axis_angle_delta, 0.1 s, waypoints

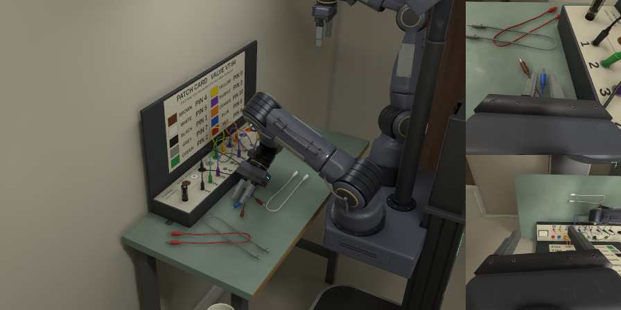R 393 -308 463, -1 0 -100, -10 100 0, 100. L 467 152 29, 15 75 -64, 98 -19 0, 24. Base. Camera -248 1397 1110, 43 -73 -53, -86 -51 0

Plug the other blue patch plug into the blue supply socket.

right position: 0.0 0.0 0.0
left position: 0.0 -0.1 -1.4; rotation: -0.93 0.21 0.32 0.5
base: 0.0 0.0 0.0
